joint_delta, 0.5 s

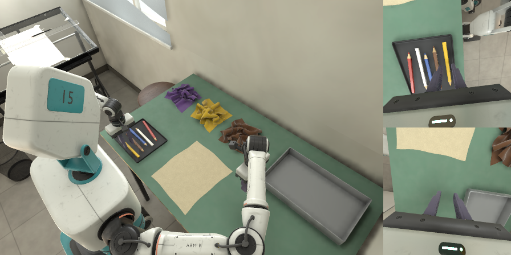R joints 103 51 -96 88 -82 94 -53, 505 -303 132, 0 0 -100, 100 1 0, 40. L joints -35 115 26 139 95 -68 -28, 295 285 49, 0 0 -100, -100 -3 0, 28. Torso joints 273. Base. Camera 82 -532 1025, 40 52 -76, 74 -67 -7

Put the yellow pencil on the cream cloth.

R498500499500499498500500 L435506495495436541519496 T502 B500500500
